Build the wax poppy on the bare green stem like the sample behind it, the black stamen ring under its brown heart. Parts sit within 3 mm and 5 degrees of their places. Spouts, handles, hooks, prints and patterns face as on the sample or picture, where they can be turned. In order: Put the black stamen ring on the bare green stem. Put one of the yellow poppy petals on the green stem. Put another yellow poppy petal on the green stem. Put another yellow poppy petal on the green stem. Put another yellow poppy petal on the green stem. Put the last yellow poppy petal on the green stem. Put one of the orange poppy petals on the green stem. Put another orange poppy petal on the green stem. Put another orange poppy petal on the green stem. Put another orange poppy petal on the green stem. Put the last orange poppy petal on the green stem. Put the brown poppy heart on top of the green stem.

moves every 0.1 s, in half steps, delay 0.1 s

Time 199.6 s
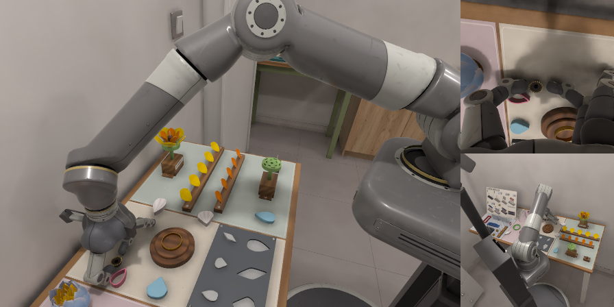C535 R435647346497600500522500597032t500471658i530622659m500527659r470625656e511517370

Rt500503500i500503497m500496500
Rt500503500m500496500
Rm500496500
R500502500t500499499i500503497m500499499r500498501
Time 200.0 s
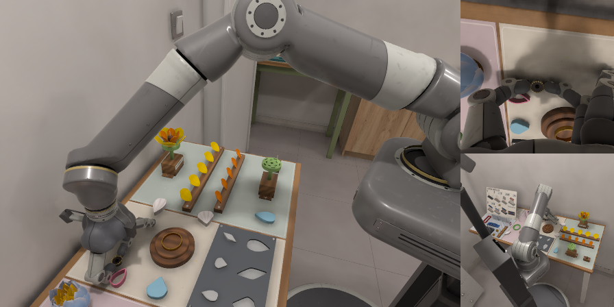C535 R435647346497600500522500597023t500476658i530621660m500522660r470625656e511517370

Rt500501498i500499500m500496498r500493506
Ri500495504r500493506
Rt500503499i500492506m500495498r500492506
Ri500492506r500492506
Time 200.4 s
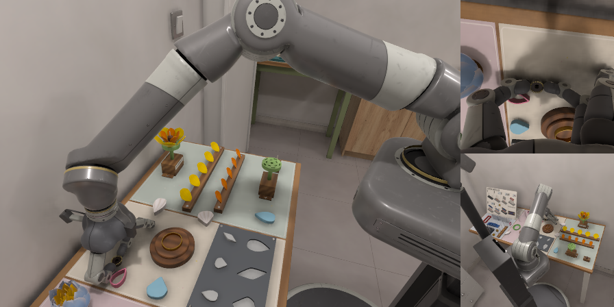C535 R435647346497600501523500597022t500476657i530619662m500521659r470621660e511517369

Ri500493505r500492506
R502504498498498500500t500503499i500494504m500495498r500492506
Ri500495504r500492505
Rr500492505
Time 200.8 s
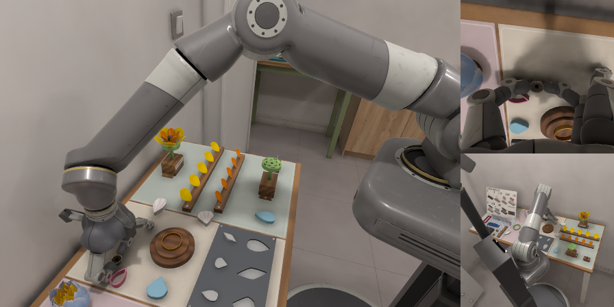C535 R435647347497600502522498597021t500476657i530612667m500521659r470615664e511516368

R500504496i500497502r500492505
R500490496r500492505
R500472496
R500454500r500492505
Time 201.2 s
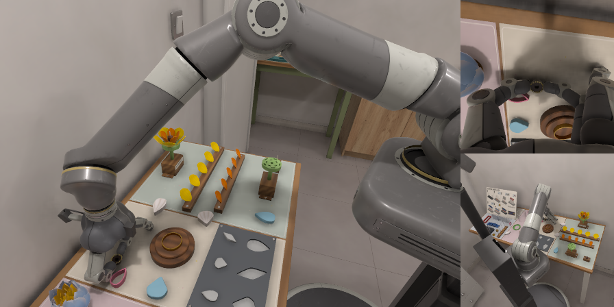C535 R435646346497600502522498598021t500476657i530608670m500521659r470610668e512515368

R500438502r500492504
R502424500i500503498r500492504
R502412500r500493504
R510406509500496498500e531446514
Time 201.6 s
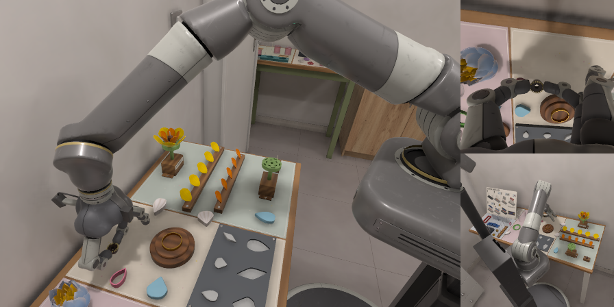C535 R436633346497600501522500598021t500476657i530604673m500521659r470600673e515507369

R525412519500490498500r500496502
R546430535500480498500
R567448548500470498500
R581468557498464498500
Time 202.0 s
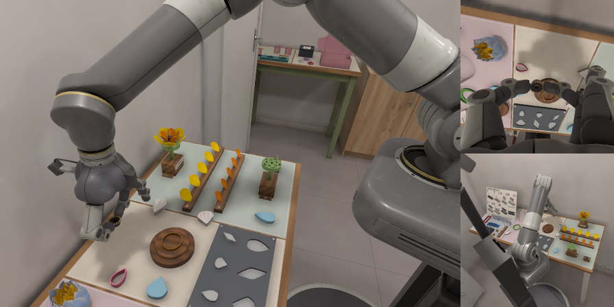C535 R441614350497600501513500599021t500476657i530605673m500521659r470595676e524493374

R587484563498462498500
R589494563500462498500e561458549
R591498563500462498500e561464547
R593498565500460496500e562466541
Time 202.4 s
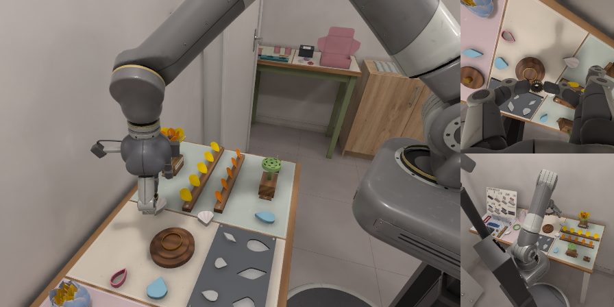C535 R460609363497600500484500599021t500476657i530605672m500521659r470594676e539480384

R591498565500460496500e564470538
R591500563500462498500e566472536
R591500563500462498500
R591498565500460498500
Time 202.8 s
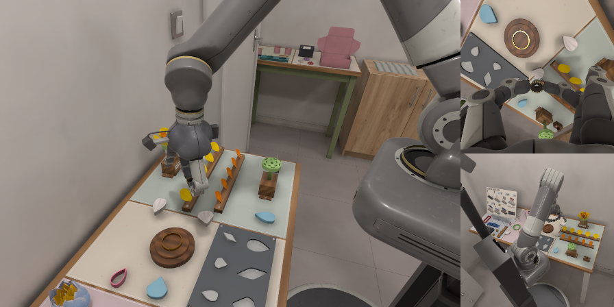C535 R481609378498600499455500589021t500476657i530605672m500521659r470594676e554473393

R591498565500460498500
R591498563500462498500
R591500563502462496500e567484520
R591500563502460496500
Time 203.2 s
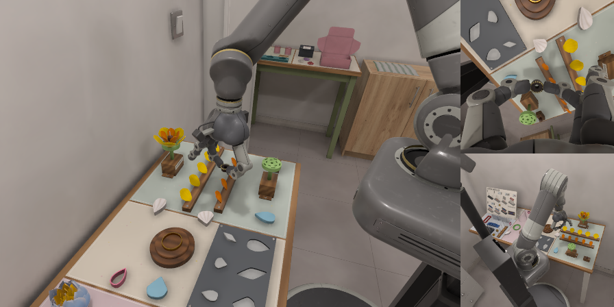C535 R501608392498600499430500571021t500476657i530605672m500521659r470594676e570467397

R591498565500460498500
R589500563500462498500
R585502561500464498500
R575512552500468498500
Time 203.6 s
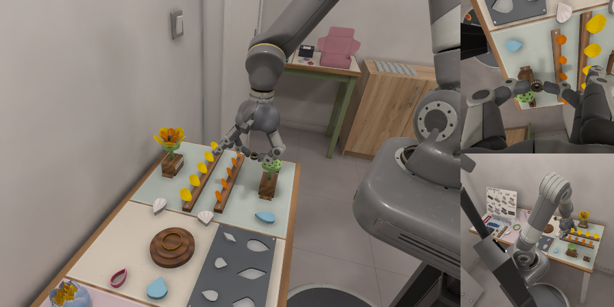C535 R522608407499600500411500546021t500476657i530605672m500521659r470594676e586464400

R562522541502472498500
R537528526502484498500
R512528509e497516526
R500520502e493512518
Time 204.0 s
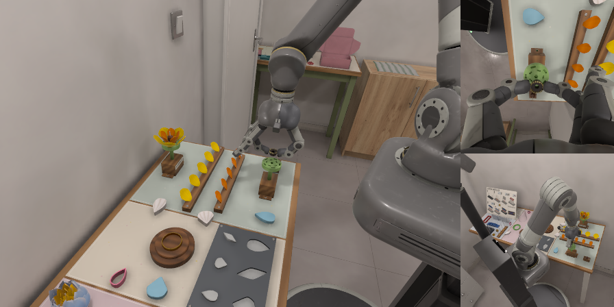C535 R535612416500600500404500528021t500476657i530605672m500521659r470594676e593464403

R500510500500500500500e492504506
Re496500502
R500500500
hold
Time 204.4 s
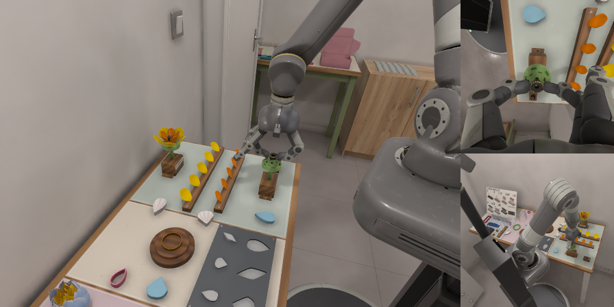C535 R535615416500600500404500527021t500476657i530605672m500521659r470594676e592466406

hold
R500506498
R500514498
R498514498
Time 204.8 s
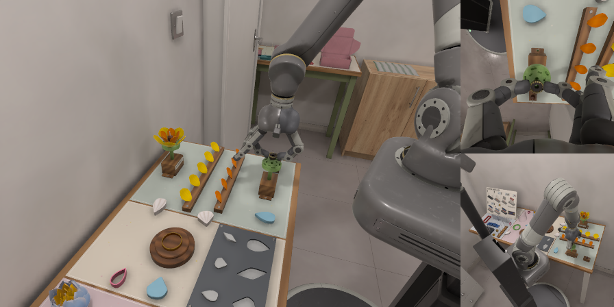C535 R535616416500600500404500528021t500476657i530605672m500521659r470594676e592466406

R498512498
R500510500
R500508500
R500504500
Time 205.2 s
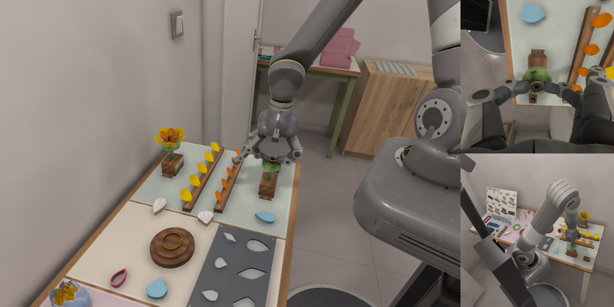C535 R535619416500600500404500528021t500476657i530605672m500521659r470594676e590468408

hold
hold
Rt500502500i500502499m500497499
Rt500501500i500501500m500499500
Rt500498500m500502500
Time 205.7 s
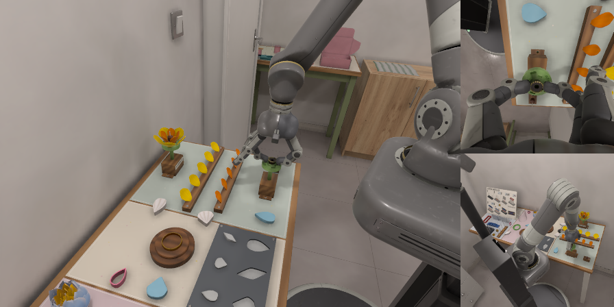C535 R535619416500600500404500528021t500476657i530605672m500521659r470594676e589468408

Rt500497500m500503500
Rt500495500m500504499
Rt500495500i500506496m500505500r500509496
Ri500512491r500519490
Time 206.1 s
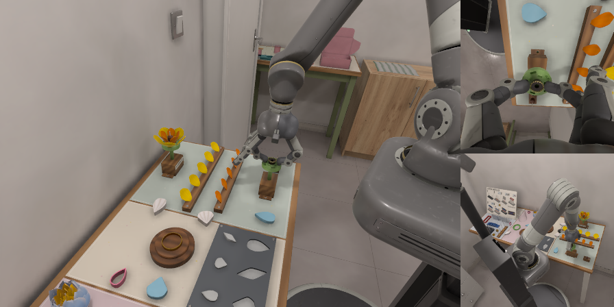C535 R535619416500600500404500528027t500473658i530604673m500523659r470594676e589468408

Ri500510493m500503501r500520489
Ri500514489r500518488
Ri500512490r500513490
R500494500i500509493r500510492
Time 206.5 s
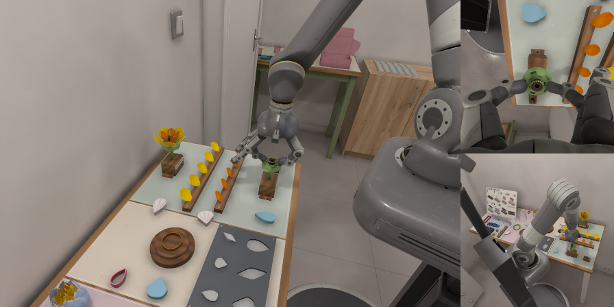C535 R535619416500600500404500528034t500470657i530614666m500527660r470616664e589468408

R500482500
R500470500i500505496r500503497
R500464498i500505496
R500464500i500504496r500501499
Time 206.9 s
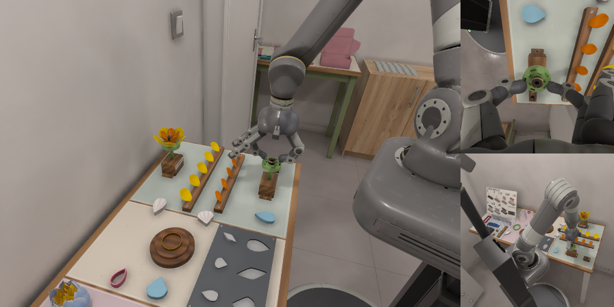C535 R535615416500600500404500528035t500469657i530621661m500528660r470623658e593465404

R500466500r500503497
R500476500i500504496r500503497
R500490500r500504496
hold
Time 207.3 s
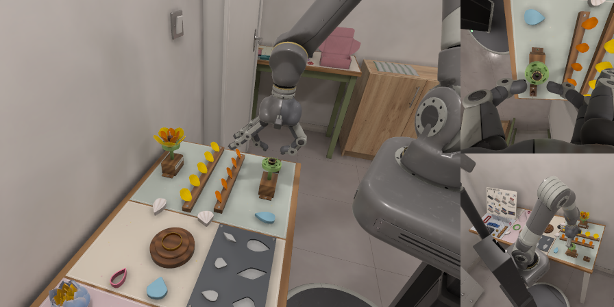C535 R535608416500600500404500528035t500469657i530620661m500528660r470621660e595462400

Rr500503497
Rr500503497
Rt500509505i500498502m500494503r500498502
Ri500489509m500494502r500490508
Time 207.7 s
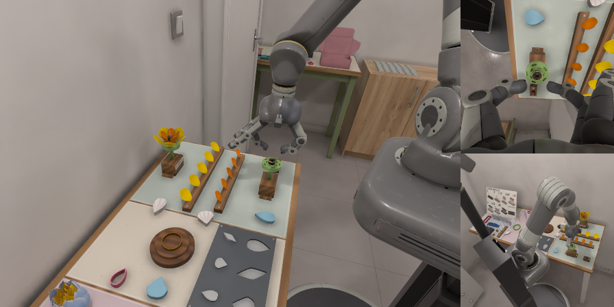C535 R535608416500600500404500528033t500470658i530621660m500527661r470619662e595462400

Rt500511503i500492506m500495502r500494505
Rt500513500i500487509m500500503r500487509
Rt500514499i500487509m500502503r500487509
Rt500514498i500486508m500503503r500487508
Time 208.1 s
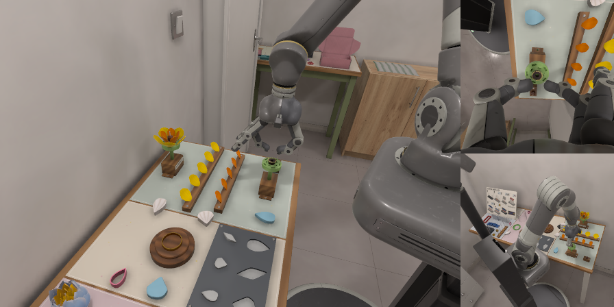C535 R535608416500600500404500528018t500482662i530610669m500523664r470609670e595462400

Rt500514498i500486508m500503503
Rt500514497i500488506m500503503r500494503
Rt500513497i500489505m500503503r500493503
Rt500512497i500493503m500503503r500493503
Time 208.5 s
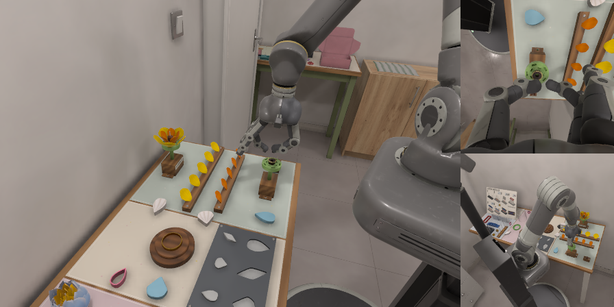C535 R535608416500600500404500528005t500499659i530592679m500527668r470596677e595462400

Rt500508499i500495502m500503503r500493503
Ri500496501m500503503r500493502
Rt500502501m500504503r500494502
R493500510t500500501i500497501m500504503r500495502
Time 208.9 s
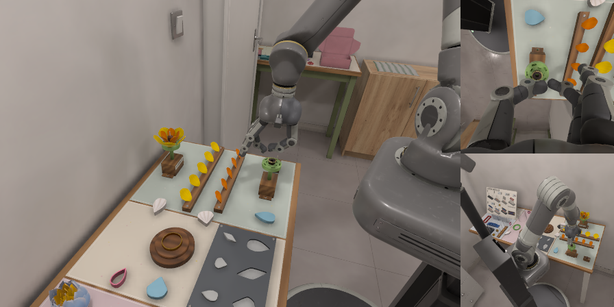C535 R535608416500600500404500528001t500507658i530586681m500531671r470588680e595462400

R483500523i500496501m500504502r500494502
R468500542t500500501i500496501m500504503
R454500564m500504503e487532547
R446504575i500497500m500504503r500497500e481542557
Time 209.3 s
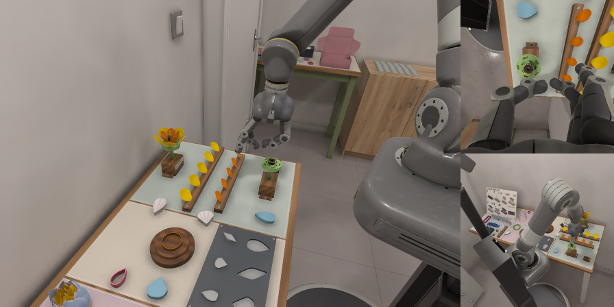C535 R530608423500600500404500528006t500507659i530582682m500536675r470582682e594465404

R441508581i500497500m500504502r500497500e473546557
R439514581i500496500m500505502r500497500e467548554
R440520579i500495501r500495500e463552552
R442524579t500498502i500494501m500502501r500495501e461556548
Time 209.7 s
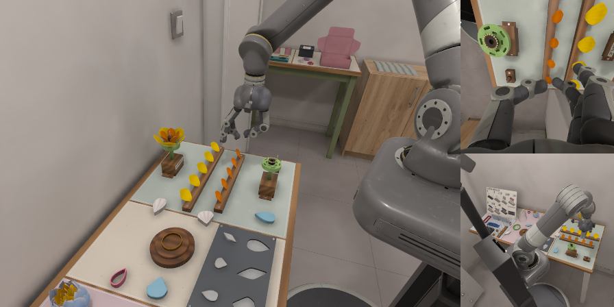C535 R517611441500600499404501528011t500507661i530578682m500541678r470578682e588475417

R442526579t500497504i500494501r500495501e462558544
R442530575t500496506r500494500e458560540
R442536567t500496505i500496500r500496500e456562536
R445548553i500496500r500496500
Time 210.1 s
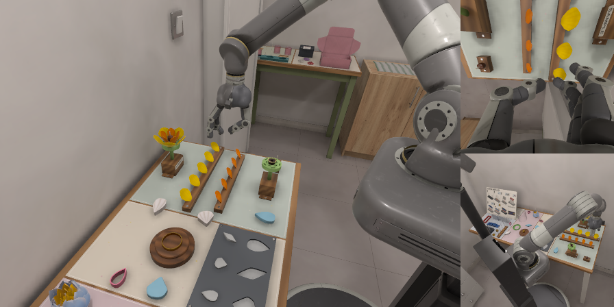C535 R502618460501600499404501528017t500503666i530571683m500542678r470570683e577493430

R450560531r500495500
R461564516i500496500
R472556506i500496499r500495500
R484544503r500496499
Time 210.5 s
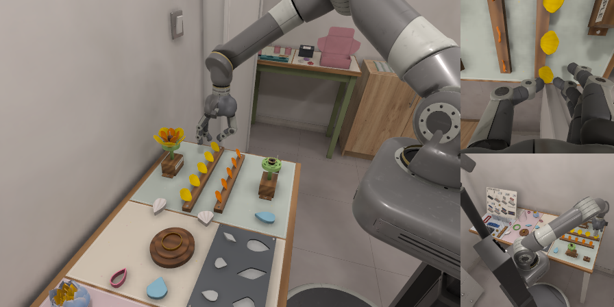C535 R494630464501600499404501528018t500502667i530567683m500542678r470566683e569503434

R492528502i500496499r500496499
R498516500i500495499r500496499
R500508500i500495499r500495499
R500504500i500495499r500495499
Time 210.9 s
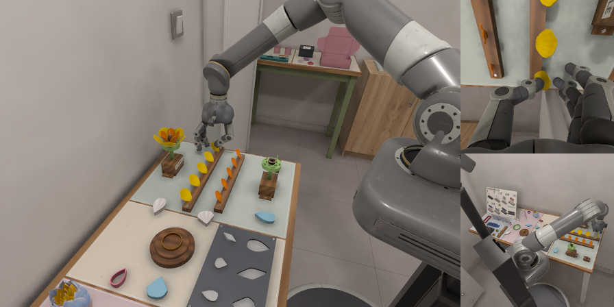C535 R492636465500600500404500528018t500501668i530560682m500542678r470560682e565508435

Ri500495499r500495499
Ri500495499r500495499
Ri500495499r500495499
R500500500i500495499r500495499
Rt500509494i500495499m500492501r500495499
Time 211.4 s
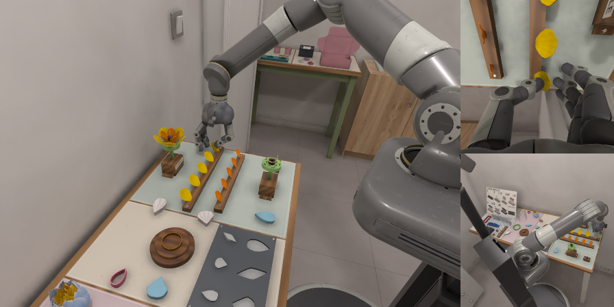C535 R492637465500600500404500528018t500501668i530554680m500542678r470553680e565509435

Ri500495499m500487498r500495498
Ri500495498m500487498r500496498
Rm500487497r500497499
Ri500498499m500489499
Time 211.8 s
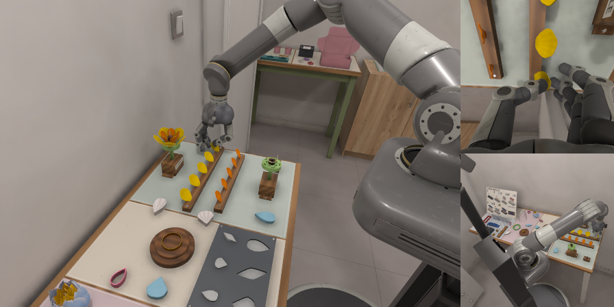C535 R492637465500600500404500528000t500509663i530548679m500532677r470548678e565509435

Rm500490499
Rt500499501m500490499
Rt500498503m500490498
Rt500498503
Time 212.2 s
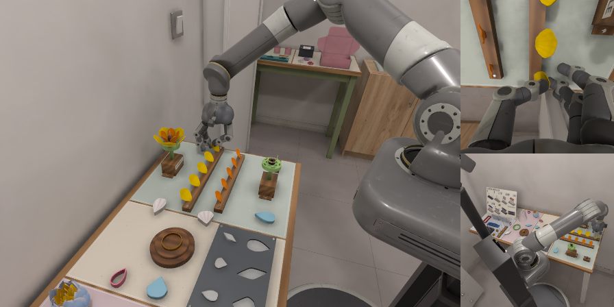C535 R492637465500600500404500528000t500509663i530546678m500525677r470547678e565508435

Rt500499502
Rt500501500
Rt500503498
hold
